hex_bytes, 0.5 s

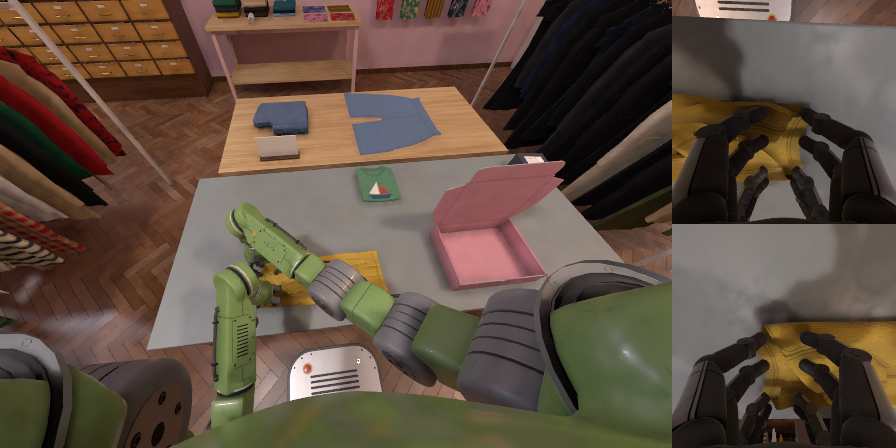R -234 736 308, 2 99 -12, 99 0 13, 36, tips 18 -26 146, 18 26 147, -18 26 147, -18 -26 147. L -225 735 204, -2 99 14, -99 0 -13, 36, tips 19 26 147, 18 -26 147, -18 -26 147, -18 26 146. Base. Camera 766, 0 83 56, 100 0 0

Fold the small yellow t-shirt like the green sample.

7F67EE89E8118177FDB6D80080080080080080080080080080080080080281189C8028347FFB69800800800800800800800800800800800800800800800
